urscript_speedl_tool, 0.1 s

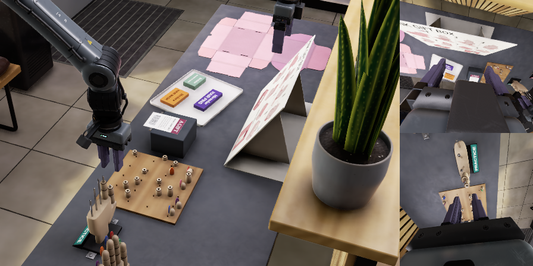R -190 956 1045, 0 100 0, -94 0 35, 27. L 253 786 1385, 0 100 0, -35 0 -94, 94. Base. Camera 1163, 2 63 77, 100 -3 0

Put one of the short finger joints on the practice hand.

speedl(in_tool([-0.147, -0.013, 0.062, 0.00, 0.00, 0.00]), a=5) # right
rq_move(181) # right
speedl(in_tool([0.000, 0.000, 0.000, 0.00, 0.00, 0.00]), a=5) # left
rq_move(0) # left
set_base([0.000, 0.000, 0.00])
